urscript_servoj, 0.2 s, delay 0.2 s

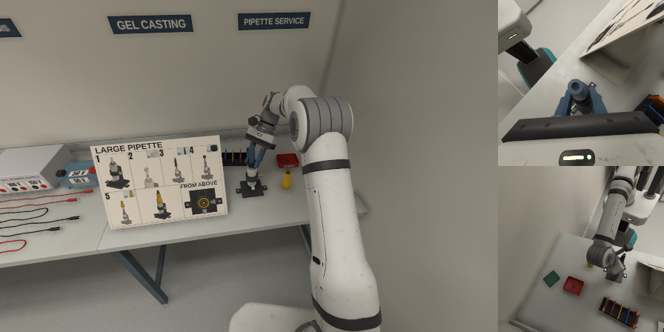R joints -13 43 72 23 90 39, 590 208 157, -48 30 -83, 53 85 0, 32. Torso joints 432. Camera 6 158 670, 73 8 -67, 11 -99 0
servoj([-0.2212, 0.7562, 1.2627, 0.4050, 1.5710, 0.6894])
rq_move(181)
set_torso([0.432])

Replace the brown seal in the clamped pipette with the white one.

servoj([-0.1543, 0.5072, 1.7105, 0.7308, 1.0090, 1.2070])
rq_move(255)
